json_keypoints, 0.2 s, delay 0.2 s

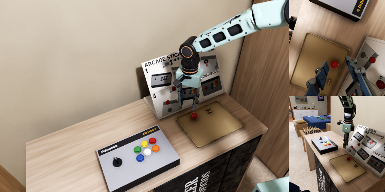R 523 215 142, -1 0 -100, 61 79 0, 48. Base. Camera -114 461 817, 74 -6 -67, -17 -98 -10
{"arm": {"points": [524.3, 214.7, 262.0, 502.4, 188.2, 142.0, 544.1, 242.3, 141.9]}, "base": [0.0, 0.0, 0.000]}

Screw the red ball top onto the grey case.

{"arm": {"points": [544.9, 172.2, 225.3, 529.0, 141.6, 105.4, 559.7, 202.7, 105.2]}}
